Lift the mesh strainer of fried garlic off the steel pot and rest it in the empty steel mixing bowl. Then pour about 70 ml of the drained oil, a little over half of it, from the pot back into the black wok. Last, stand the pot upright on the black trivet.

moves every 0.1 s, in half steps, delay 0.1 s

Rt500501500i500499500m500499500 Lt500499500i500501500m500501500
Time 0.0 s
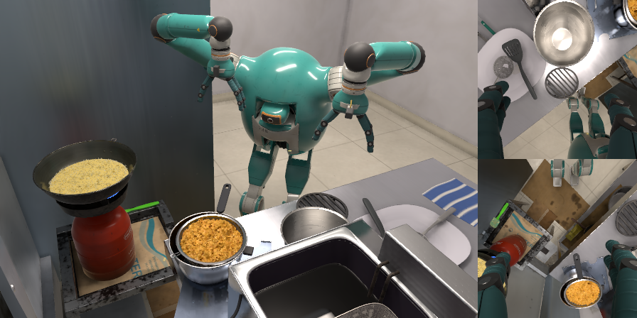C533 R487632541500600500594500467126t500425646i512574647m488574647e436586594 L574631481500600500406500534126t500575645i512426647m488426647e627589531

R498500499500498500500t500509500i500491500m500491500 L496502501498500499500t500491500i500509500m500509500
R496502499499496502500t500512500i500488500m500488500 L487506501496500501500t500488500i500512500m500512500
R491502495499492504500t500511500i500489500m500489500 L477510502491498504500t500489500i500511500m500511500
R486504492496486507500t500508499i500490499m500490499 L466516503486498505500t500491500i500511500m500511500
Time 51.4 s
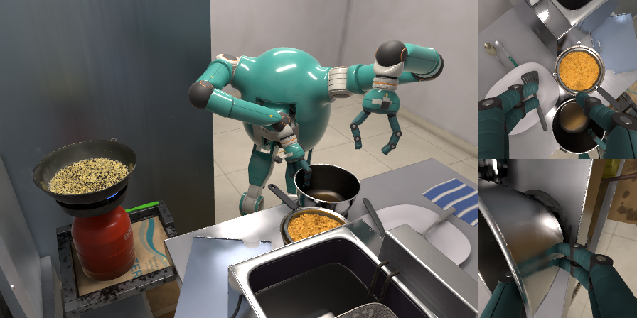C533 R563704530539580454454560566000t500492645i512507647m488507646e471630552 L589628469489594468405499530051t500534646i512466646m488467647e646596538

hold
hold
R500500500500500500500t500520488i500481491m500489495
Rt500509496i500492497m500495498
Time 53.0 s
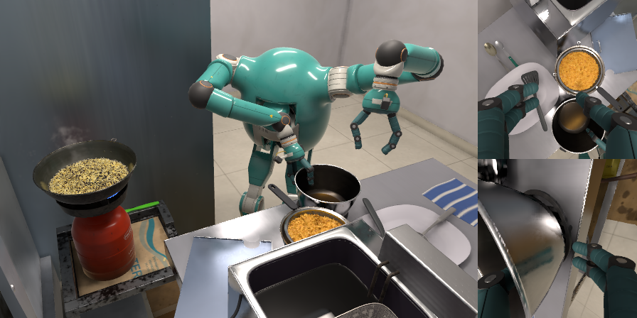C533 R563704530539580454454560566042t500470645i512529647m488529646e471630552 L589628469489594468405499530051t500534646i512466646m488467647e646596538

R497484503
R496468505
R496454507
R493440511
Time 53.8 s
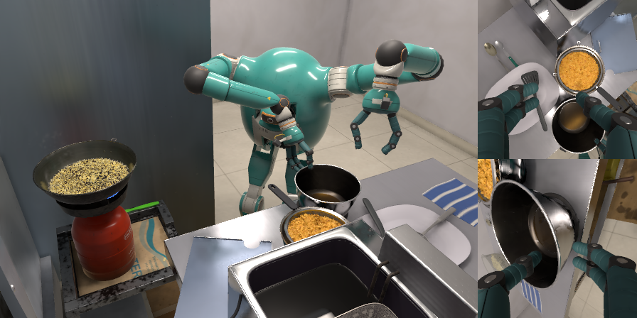C533 R559685533539580454454560566042t500470645i512529647m488529647e465613557 L589628469489594468405499530051t500534646i512466646m488467647e646596538

R452444510
R439446510
R429444510
R427450509
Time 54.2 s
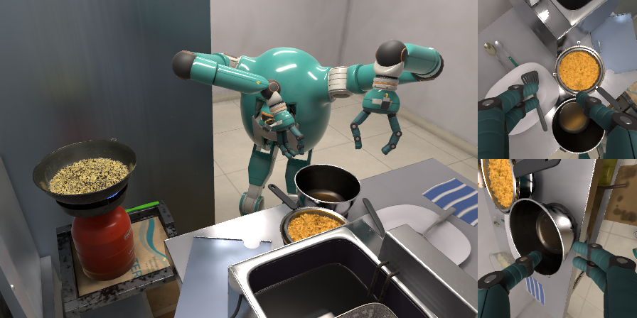C533 R548672535539580454454560566042t500470645i512529647m488529647e451605566 L589628469489594468405499530051t500534646i512466646m488467647e646596538

R436456507
R453466506
R470478504
R485490502500500500500
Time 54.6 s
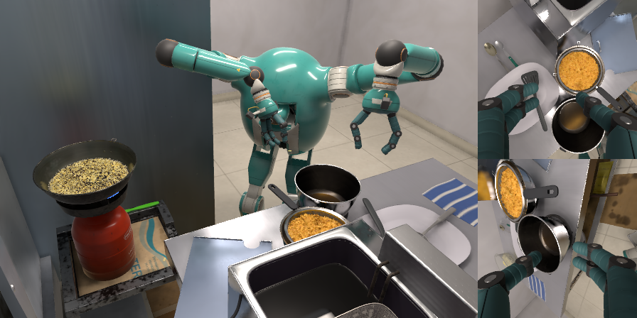C533 R535663537539580454454560566042t500470645i512529647m488529647e440601576 L589628469489594468405499530051t500534646i512466646m488467647e646596538

hold
hold
R501500498
hold
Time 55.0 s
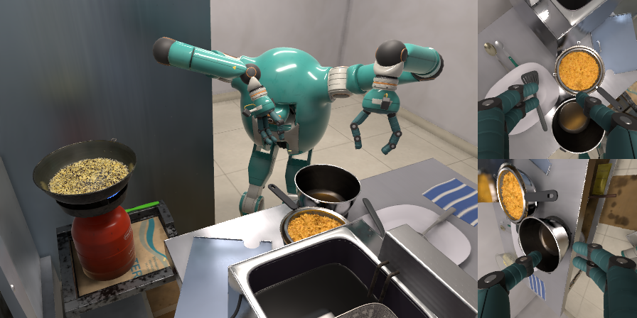C533 R534663537539580454454560566042t500470645i512529647m488529647e439601577 L589628469489594468405499530051t500534646i512466646m488467647e646596538

hold
hold
hold
hold
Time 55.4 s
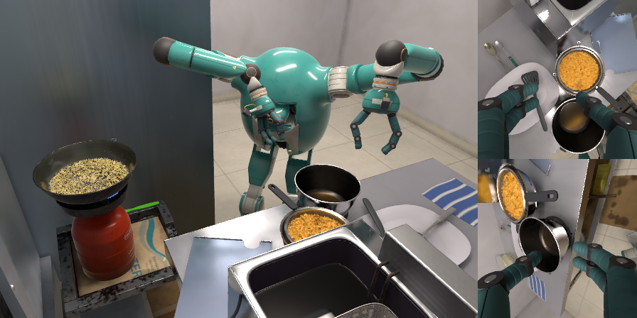C533 R534663537539580454454560566042t500470645i512529647m488529647e439601577 L589628469489594468405499530051t500534646i512466646m488467647e646596538

hold
hold
hold
hold
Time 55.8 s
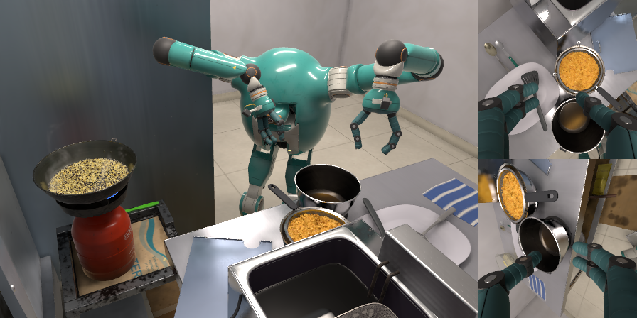C533 R534663537539580454454560566042t500470645i512529647m488529647e439601577 L589628469489594468405499530051t500534646i512466646m488467647e646596538

hold
hold
hold
hold
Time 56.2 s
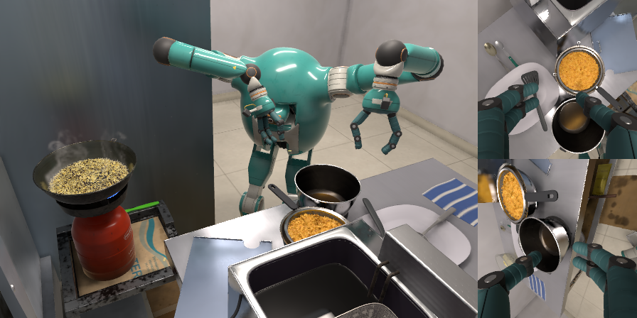C533 R534663537539580454454560566042t500470645i512529647m488529647e439601577 L589628469489594468405499530051t500534646i512466646m488467647e646596538

hold
hold
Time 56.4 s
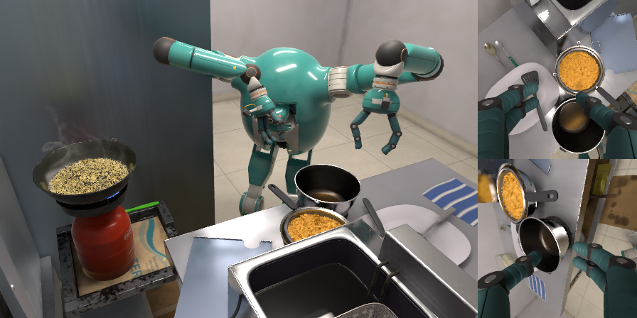C533 R534663537539580454454560566042t500470645i512529647m488529647e439601577 L589628469489594468405499530051t500534646i512466646m488467647e646596538

hold
hold
hold
hold
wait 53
done
